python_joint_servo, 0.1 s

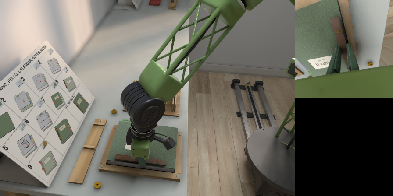R joints -8 54 83 0 43 36, 984 134 32, 0 0 -100, 46 89 0, 17. Torso joints 634. Base. Camera 1116 551 659, -25 -72 -64, -95 32 1
arm.servo_j([-0.145, 0.947, 1.447, -0.003, 0.749, 0.621])
arm.gripper.move(0.017)
torso.move(0.634)
base.move(0.000, 0.000, 0.000)

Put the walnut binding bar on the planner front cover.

arm.gripper.move(0.000)
